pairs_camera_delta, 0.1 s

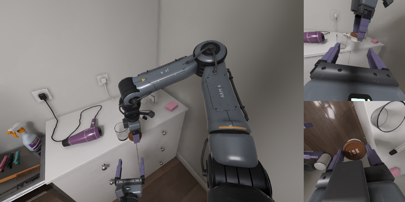R -87 171 632, 0 79 61, -32 -58 75, 70. L -91 271 543, -7 -61 79, 100 -4 5, 84. Head -74 37. Camera 1508, 0 -79 -61

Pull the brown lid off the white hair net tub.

R: position x=-9 y=+15 z=-24 rotation rx=-0.3 ry=-0.1 rz=+0.1 grip=-9 | L: position x=+0 y=+0 z=+0 | head pan=+0.1 tilt=+0.0
